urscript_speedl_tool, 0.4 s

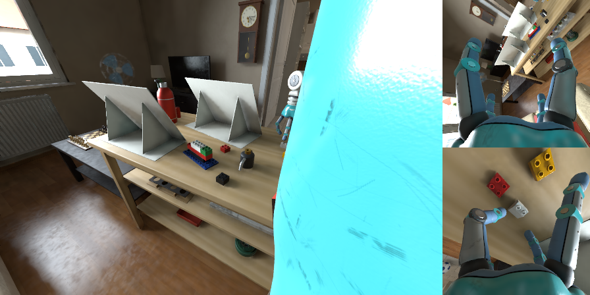R 295 276 596, -3 100 -6, -86 1 51, 47, tips 0 -31 123, 92 0 112, 0 30 123, -94 0 111. L -454 -67 -184, 37 26 89, 87 26 -43, 126, tips 0 73 123, 73 0 123, 0 -73 123, -73 0 123. Base. Head -60 30. Camera 340, 0 50 86, 100 0 0

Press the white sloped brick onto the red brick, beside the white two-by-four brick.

speedl(in_tool([0.006, 0.000, 0.020, 0.00, 0.00, 0.00]), a=5) # right
rq_move(159) # right
set_thumb([0.000, 0.000, 0.000]) # right
set_index([0.000, 0.000, 0.000]) # right
set_middle([0.000, 0.000, 0.000]) # right
set_ring([0.000, 0.000, 0.000]) # right
speedl(in_tool([0.000, 0.000, 0.000, 0.00, 0.00, 0.00]), a=5) # left
rq_move(0) # left
set_thumb([0.000, 0.000, 0.000]) # left
set_index([0.000, 0.000, 0.000]) # left
set_middle([0.000, 0.000, 0.000]) # left
set_ring([0.000, 0.000, 0.000]) # left
set_base([0.000, 0.000, 0.000])
set_head([0.00, 0.00])
